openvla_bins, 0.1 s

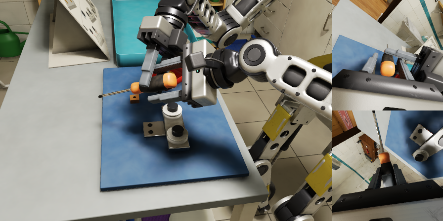R -29 -53 617, -27 95 -13, 56 26 79, 32. L -20 -53 610, -83 13 54, 4 -95 30, 54. Camera 530, 2 -76 -65

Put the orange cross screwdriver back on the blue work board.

128 128 128 128 128 128 52 130 128 127 128 128 128 125
